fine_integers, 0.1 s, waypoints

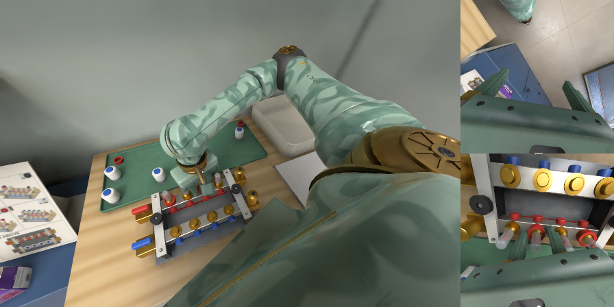R 334 -139 985, -1 -2 -100, 0 100 -2, 40. L 204 463 1123, 1 1 -100, -50 87 0, 110. Base. Head -42 50. Camera 110 -52 1410, 48 -43 -77, -67 -74 0
33399,-13918,98456,-36,-31335,354,3956,20421,46273,112289,-8125,30277,91,11000,0,0,0,-7320,8718

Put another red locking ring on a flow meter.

34137,-14592,104162,191,-31322,245,3956,20448,46295,112273,-7943,30298,24,11000,2,-66,-1,-7195,8665
